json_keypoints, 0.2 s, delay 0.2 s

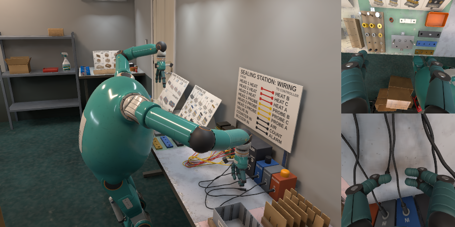R 458 -395 26, 0 -1 -100, 23 97 -1, 25, tips 0 -22 130, 12 21 131, -12 21 131. L 300 360 337, 0 0 -100, 0 -100 0, 126, tips 0 75 145, 12 -74 147, -12 -74 147. Base. Camera -164 -1268 733, 29 89 -34, 95 -31 1
{"right": {"points": [458.2, -394.4, 146.3, 453.0, -417.1, 26.5, 463.6, -372.9, 26.2], "thumb": [0.0, -21.7, 129.5], "index": [11.5, 20.8, 130.7], "middle": [-11.5, 20.9, 130.6]}, "left": {"points": [300.2, 360.6, 456.6, 300.3, 287.3, 336.7, 300.0, 433.4, 336.4], "thumb": [0.0, 75.1, 145.4], "index": [11.5, -74.0, 146.6], "middle": [-11.5, -74.0, 146.6]}, "base": [0.0, 0.0, 0.000]}

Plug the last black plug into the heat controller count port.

{"right": {"points": [458.5, -413.6, 176.3, 455.1, -426.9, 56.4, 460.8, -400.8, 56.3], "thumb": [0.0, -10.4, 124.1], "index": [11.5, 10.3, 126.3], "middle": [-11.5, 10.9, 126.2]}, "left": {"points": [300.1, 360.5, 456.4, 300.2, 287.2, 336.6, 299.9, 433.3, 336.2]}}
